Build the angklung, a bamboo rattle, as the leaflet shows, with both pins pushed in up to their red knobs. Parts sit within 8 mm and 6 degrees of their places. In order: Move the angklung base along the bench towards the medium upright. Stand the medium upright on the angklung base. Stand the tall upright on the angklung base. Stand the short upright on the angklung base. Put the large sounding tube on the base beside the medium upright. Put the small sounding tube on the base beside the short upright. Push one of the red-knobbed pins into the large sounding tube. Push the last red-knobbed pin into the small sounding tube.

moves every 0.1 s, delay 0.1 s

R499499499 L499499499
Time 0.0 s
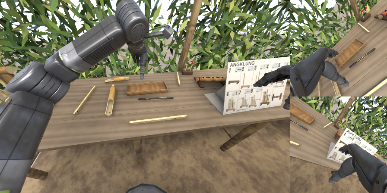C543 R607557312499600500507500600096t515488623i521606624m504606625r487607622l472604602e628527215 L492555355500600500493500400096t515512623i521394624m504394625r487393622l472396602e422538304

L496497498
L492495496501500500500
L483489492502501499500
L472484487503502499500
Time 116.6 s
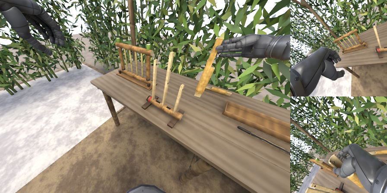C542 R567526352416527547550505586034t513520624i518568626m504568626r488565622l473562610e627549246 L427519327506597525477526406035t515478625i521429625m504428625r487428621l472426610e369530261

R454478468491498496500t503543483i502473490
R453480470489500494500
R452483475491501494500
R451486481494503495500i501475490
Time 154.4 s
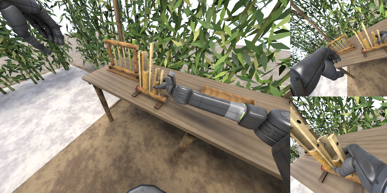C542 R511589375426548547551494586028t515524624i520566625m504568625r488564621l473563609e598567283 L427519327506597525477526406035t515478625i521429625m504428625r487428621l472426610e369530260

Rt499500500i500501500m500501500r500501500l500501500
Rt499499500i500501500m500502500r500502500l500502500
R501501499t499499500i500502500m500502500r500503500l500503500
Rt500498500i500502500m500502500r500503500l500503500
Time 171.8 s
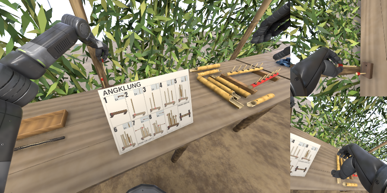C542 R575518317497597526489474596058t515510624i521583625m504583625r488583621l472586609e625526238 L428557397470593522450504414008t516464624i521442625m504441626r487447621l473445610e404535297

L487466466495499487500
L486462462495499485500
L485461461495499484500t500492498m500505498
Re500500501 L485460461494499484500t500491497i499505498m500505497e480488481
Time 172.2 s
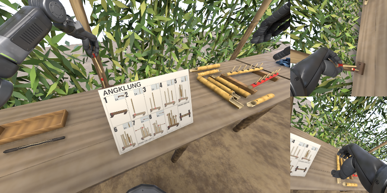C542 R575518317497597526489474596058t515510624i521583625m504583625r488583621l472586609e625526238 L424544383487598516452508413008t516464624i521442625m504441626r487447621l473445610e395532291

L484460460494499484500t500490497
L485460460494499485500
L484462459494499485500
L484461460494499484500
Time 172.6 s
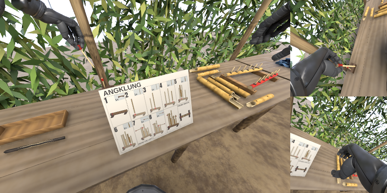C542 R575518317497597526489474596058t515510624i521583625m504583625r488583621l472586609e625527238 L419528367509599508455511411007t516464624i521442625m503441625r487447621l473445610e387529283

L484461460494498484500
L485462461494498485500
L486465464494499486500
L489470468495500488500
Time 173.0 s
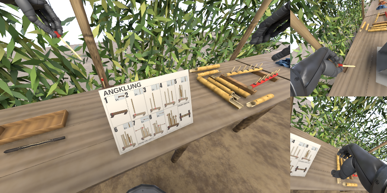C542 R575518317497597526489474596058t515510624i521583625m504583625r488583621l472586609e625527238 L413513351530595501460513409007t516464624i521442625m503441625r487447621l473445610e382526277

L492478477497500491500e495493489
L495486486498499495500e497494493
L498493493
L500497497499500499500
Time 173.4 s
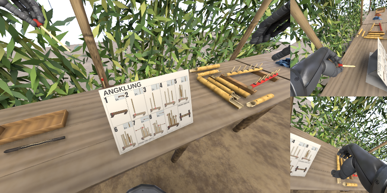C542 R575518317497597526489474596058t515510624i521583625m504583625r488583621l472586609e625527239 L410505343540591497463513408007t516464624i521442625m503441625r487447621l473445610e380523273

hold
hold
hold
B500501501
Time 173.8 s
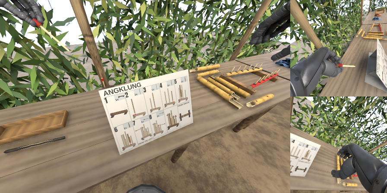C542 R575518317497597526489474596058t515510624i521583625m504583625r488583621l472586609e625527238 L410505343541591496462513408007t516464624i521442625m503441625r487447621l473445610e380523273

B498506503
B496512506
B494519510
Lt499491497 B493525514
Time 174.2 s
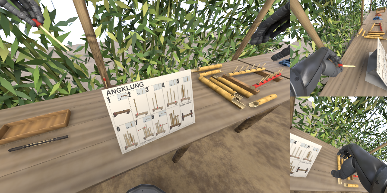C542 R575519317496597526490474596058t515510624i521583625m504583625r488583621l472586609e625527238 L410505343541591496462513408007t516464624i521442625m503441625r487447621l473445610e380523274

B490531517
B488536520
B487541522
B486546525
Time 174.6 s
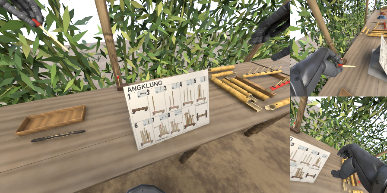C542 R575518317497597526489474596058t515510624i521583625m504583625r488583621l472586609e627526238 L410505343541591496462513408007t515464624i521442625m503441625r487447621l473445610e382523274

B483552528
B482556531
B481558532
B479562534
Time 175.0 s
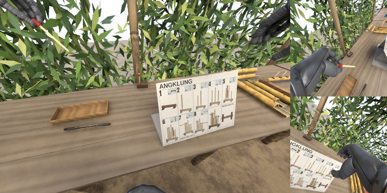C542 R575518317497597526489474596058t515510624i521583625m504583625r488583621l472586609e629527237 L410505343541591496462513408007t515464624i521442625m503441625r487447621l473445610e384523275

B478564535
B478566537
B478567537
B477569538
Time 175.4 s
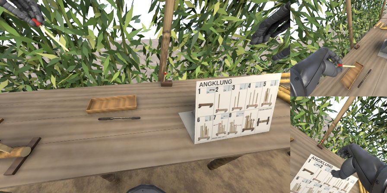C542 R575518317497597526489474596058t515510624i521583625m504583625r488583621l472586609e629527237 L410505343541591496462513408007t515464624i521442625m503441625r487447621l473445610e384523275

B477568537
B477567538
B478566537
B479565536
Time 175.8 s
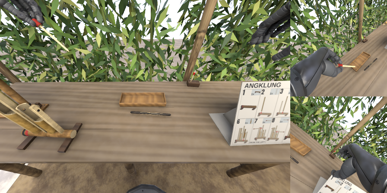C542 R575518317497597526489474596058t515510624i521583625m504583625r488583621l472586609e630527237 L410505343541591496462513408007t515464624i521442625m503441625r487447621l473445610e385523275

B479564534
B480561533
B481558532
B482554530
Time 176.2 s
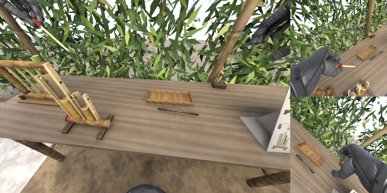C542 R575518317497597526489474596058t515510624i521583625m504583625r488583621l472586609e629527237 L410505343541591496462513408007t515464624i521442625m503441625r487447621l473445610e384523275

B483550528
B485545525
B488540522
B489535519
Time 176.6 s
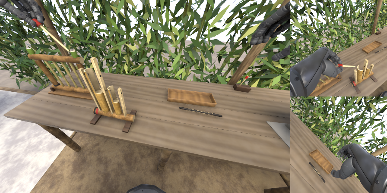C542 R575518317497597526489474596058t515510624i521583625m504583625r488583621l472586609e628527238 L410505343541591496462513408007t515464624i521442625m503441625r487447621l473445610e383523275

B491529516
B493524513
B495517509
B496511506
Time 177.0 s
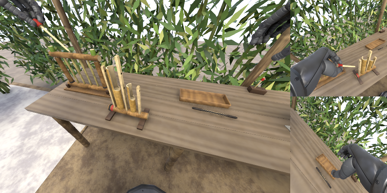C542 R575518317497597526489474596058t515510624i521583625m504583625r488583621l472586609e627527238 L411505343541591496462513408007t515464624i521442625m503441625r487447621l473445610e382523274

hold
hold
hold
hold
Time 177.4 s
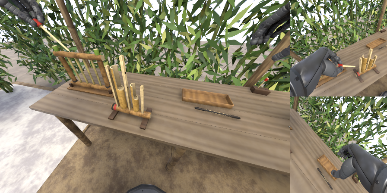C542 R576518317497597526489474596058t515510624i521583625m504583625r488583621l472586609e625527239 L411505343541591496462513408007t515464624i521442625m503441625r487447621l473445610e380523273

hold
hold
hold
hold
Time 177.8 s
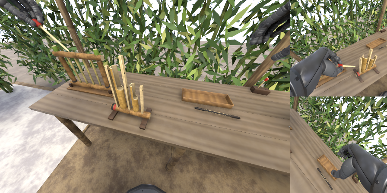C542 R575518317497597526489474596058t515510624i521583625m504583625r488583621l472586609e625527239 L410505343541591496462513408007t515464624i521442625m503441625r487447621l473445610e380523273

hold
L501502499499500498500
L500507500498500496500
L500516501496499492500
L500523503495499488500
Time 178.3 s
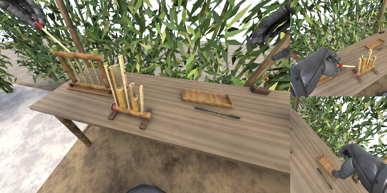C542 R575518317497597526489474596058t515510624i521583625m504583625r488583621l472586609e625527239 L410507343544590495463513408007t515464624i521442625m503441625r487447621l473445610e379525273

L500531505493499485500
L499534508492499483500
L499536512491499482500
L498537515491500482500
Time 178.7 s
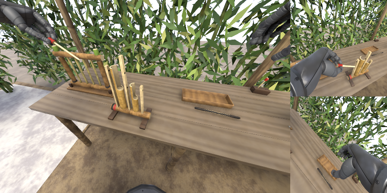C542 R575518317497597526489474596058t515510624i521583625m504583625r488583621l472586609e625527239 L411520346562577487467510406007t515464624i521442625m503441625r487447621l473445610e374535272

L499536517492500482500
L501536518492500483500e499520502
L505534516491499483500e500520503
L509533514490499483500e501521504
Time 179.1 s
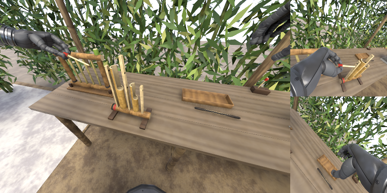C542 R575518317497597526489474596058t515510624i521583625m504583625r488583621l472586609e625527238 L412534353579557478469507405007t515464624i521442625m503441625r487447621l473445610e373545273

L514531511491500484500e502523504
L516528508492500486500
L518519503494500490500
L517512499496500494500
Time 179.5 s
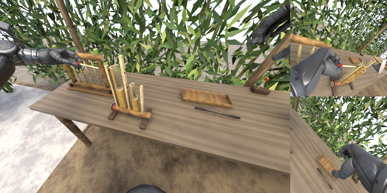C542 R575518317497597526489474596058t515510624i521583625m504583625r488583621l472586609e625527238 L418546357589536473470501404007t515464624i521442625m503441625r487447621l473445610e373554274

L513504497498500497500
L508501497
L505499498
L502499499
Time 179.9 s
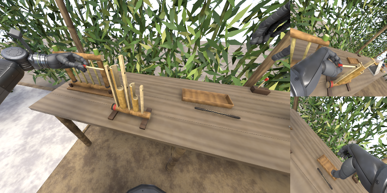C542 R575518317497597526489474596058t515510624i521583625m504583625r488583621l472586609e625527238 L422548357591531472470500405007t515464624i521442625m503441625r487447621l473445610e373557273

hold
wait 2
L502499498
L504499497501499500500
L506499496
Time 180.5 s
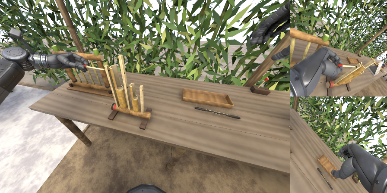C542 R575518317497597526489474596058t515510624i521583625m504583625r488583621l472586609e625527238 L423548357591532472470500405007t515464624i521442625m503441625r487447621l473445610e373557273

L507499496
L508499496
L508499497
L507499497
